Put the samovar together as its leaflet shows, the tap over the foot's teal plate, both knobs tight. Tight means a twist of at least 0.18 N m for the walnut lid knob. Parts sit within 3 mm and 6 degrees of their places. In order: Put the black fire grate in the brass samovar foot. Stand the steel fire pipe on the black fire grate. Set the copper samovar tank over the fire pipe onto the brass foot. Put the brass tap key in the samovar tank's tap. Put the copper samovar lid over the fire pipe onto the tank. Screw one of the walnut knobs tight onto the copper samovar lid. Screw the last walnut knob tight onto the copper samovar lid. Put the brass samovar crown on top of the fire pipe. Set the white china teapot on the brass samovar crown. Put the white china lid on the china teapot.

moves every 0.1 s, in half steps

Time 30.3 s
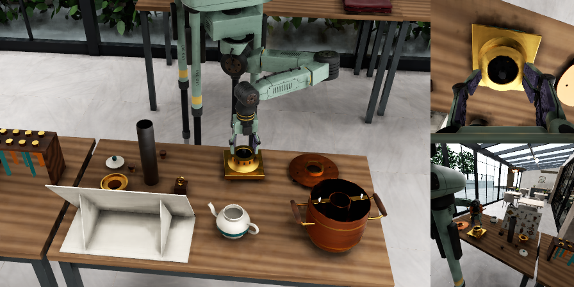C539 R529784585500600500599500516079e606723633

hold
hold
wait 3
R500492500
R498482501
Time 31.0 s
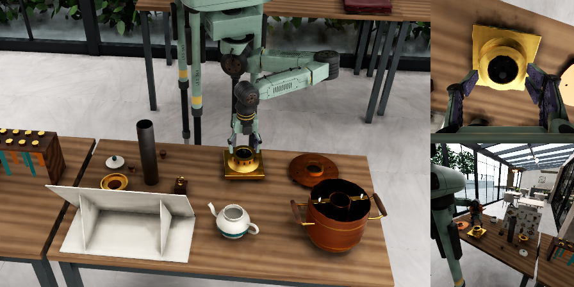C539 R529783586500600500599500516084e606723633

R494468499e496478498
R488454497e491470492
R471442494e482466476
R453438490e469460458
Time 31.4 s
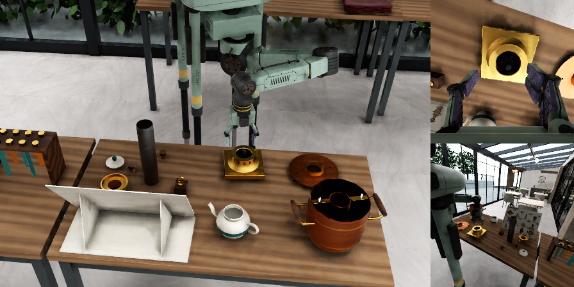C539 R526774585500600500599500516084e604717631

R435436486
R422436485
R414436484
R413436482e431450436
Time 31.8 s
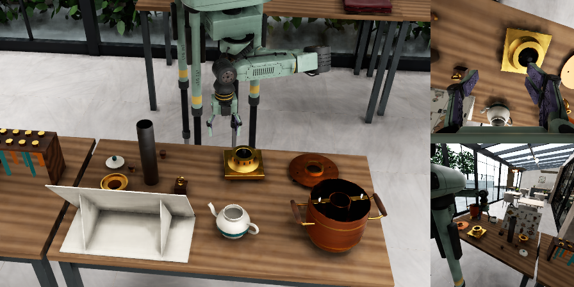C539 R507758582500600500599500516084e592707618

R414438481e429452443
R413436482e425460446
R413438482e424488437
R413438482e419490440
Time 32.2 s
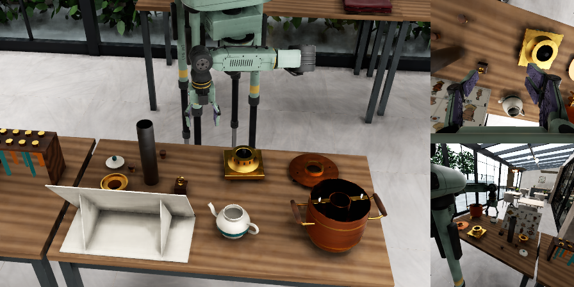C539 R489744578500600500599500516084e576699605

R414440481
R410440482
R408448483e409482460
R404458481e404500457
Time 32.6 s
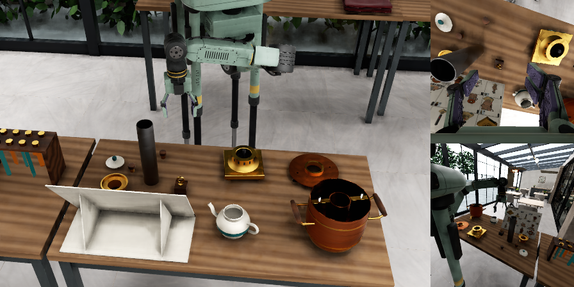C539 R469732574500600500599500516084e557694596

R400474479
R400488479
R410496482
R421500484
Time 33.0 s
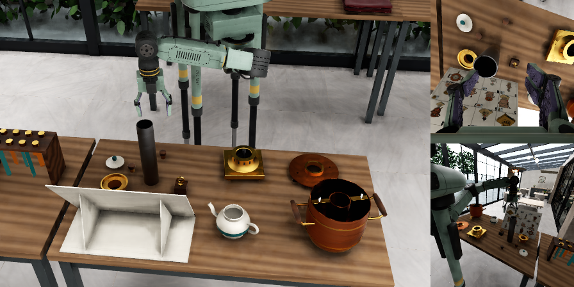C539 R449729570501600501599499516084e535694590

R443502487
R464502492e467496499
R484502495
hold
